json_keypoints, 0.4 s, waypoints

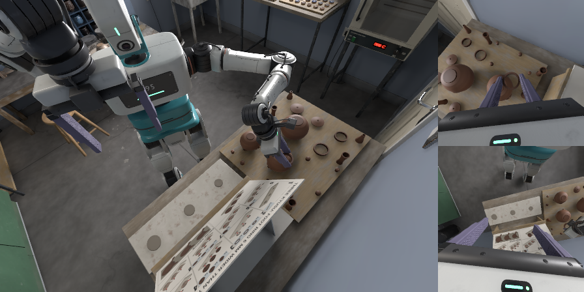R 437 -54 496, 0 0 -100, 0 100 0, 128. L 506 382 183, 27 43 -86, 85 -52 0, 48. Base. Camera 766 70 836, -53 13 -84, 37 93 -9
{"right": {"points": [436.7, -54.3, 616.3, 436.8, -128.2, 496.2, 436.8, 19.8, 496.3]}, "left": {"points": [473.9, 329.8, 285.8, 535.0, 364.2, 182.7, 477.1, 399.6, 182.5]}, "base": [0.0, 0.0, 0.000]}

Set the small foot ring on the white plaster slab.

{"right": {"points": [436.8, -54.3, 616.6, 437.0, -128.1, 496.5, 437.0, 19.9, 496.7]}, "left": {"points": [417.0, 203.8, 287.5, 482.7, 217.3, 183.8, 447.5, 263.5, 183.8]}}
